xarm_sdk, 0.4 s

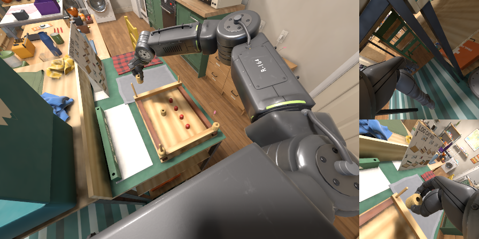R 672 -103 1036, 3 1 -100, 94 33 3, 22, tips 12 21 104, 20 57 105, 5 55 105, -8 35 48, -18 34 43. L 141 320 720, 0 0 -100, -100 0 0, 81, tips 13 10 103, 18 -89 104, 3 -90 105, -11 -90 102, -24 -88 86. Base. Camera 116 -32 1435, 50 -26 -83, -47 -88 0
right.set_servo_cartesian([672.1, -103.3, 1036.4, 178.4, 0.0, 109.5])
right.set_gripper_position(235)
right.move_thumb(12.3, 21.2, 104.2)
right.move_index(19.6, 56.8, 105.3)
right.move_middle(4.9, 55.3, 104.8)
right.move_ring(-8.3, 34.8, 47.7)
right.move_little(-18.1, 33.8, 43.4)
left.set_servo_cartesian([141.1, 320.2, 719.6, 179.8, 0.0, -90.0])
left.set_gripper_position(850)
left.move_thumb(12.7, 10.3, 103.3)
left.move_index(17.7, -89.0, 104.3)
left.move_middle(3.3, -89.5, 105.3)
left.move_ring(-10.6, -90.1, 102.1)
left.move_little(-23.7, -87.9, 85.8)
base.move(0.0, 0.0, 0.0)

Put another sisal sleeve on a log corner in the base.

right.set_servo_cartesian([707.5, -62.9, 1033.6, 178.0, 0.1, 109.4])
right.set_gripper_position(81)
right.move_thumb(14.5, 43.9, 96.5)
right.move_index(18.1, 44.5, 101.3)
right.move_middle(4.6, 46.9, 101.2)
right.move_ring(-8.4, 35.0, 47.4)
right.move_little(-17.8, 33.8, 43.5)
left.set_servo_cartesian([141.0, 320.3, 719.4, 179.9, 0.0, -90.0])
